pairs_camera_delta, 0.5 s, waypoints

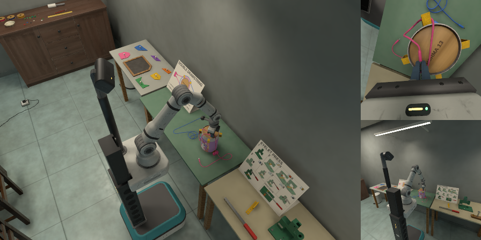R 235 113 1907, 2 66 75, 43 -69 59, 3. Base. Camera 1718, -2 -65 -76

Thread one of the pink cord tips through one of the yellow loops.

position x=+24 y=-13 z=+11 rotation rx=-0.3 ry=-11.5 rz=-13.2 grip=+11 | base forward=+0 left=+0 turn_left=+0.0
